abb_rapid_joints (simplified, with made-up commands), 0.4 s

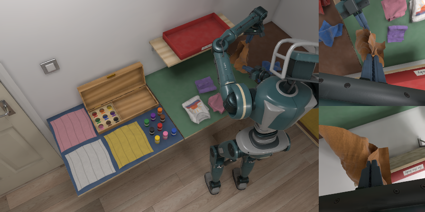R joints 22 42 -58 124 -14 -38 64, 463 -51 231, 81 52 -27, -50 86 12, 2. L joints 103 4 -80 66 96 -105 57, 499 -22 437, 4 1 -100, 12 99 1, 2. Torso joints 462. Base. Camera -598 735 1570, 53 -10 -84, -17 -99 2
T_ROB_R: MoveAbsJ [21.9,41.6,-57.6,123.6,-14.1,-38.5,64.0], v10, fine, tool0;
T_ROB_R: g_MoveTo 1.7;
T_ROB_L: MoveAbsJ [103.4,3.7,-79.7,66.3,96.0,-104.9,57.5], v10, fine, tool0;
T_ROB_L: g_MoveTo 2.2;
Set_torso [462.3];
Set_base [0.0,0.0,0.0];

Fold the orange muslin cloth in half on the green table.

T_ROB_R: MoveAbsJ [33.0,51.3,-62.1,130.5,6.2,-47.8,54.8], v150, fine, tool0;
T_ROB_R: g_MoveTo 0.1;
T_ROB_L: MoveAbsJ [105.4,9.9,-83.4,77.0,101.9,-102.1,70.4], v150, fine, tool0;
T_ROB_L: g_MoveTo 5.2;
Set_torso [463.2];
Set_base [-0.1,0.1,0.0];
